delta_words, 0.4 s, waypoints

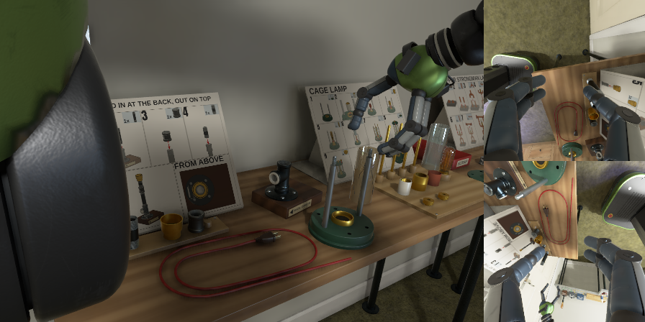R 222 169 579, -45 89 2, 47 26 -84, 60, tips 0 -39 145, 12 38 147, -12 38 147. L -305 224 449, 0 100 0, -29 0 96, 57, tips 0 38 145, 12 -36 147, -12 -36 147. Base. Camera 451, 2 36 93, 100 -5 0

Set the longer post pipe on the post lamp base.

R right 0 open 1t500500500i500500500m500500500 L right 0 open 1t500500500i500500500m500500500 B586419559
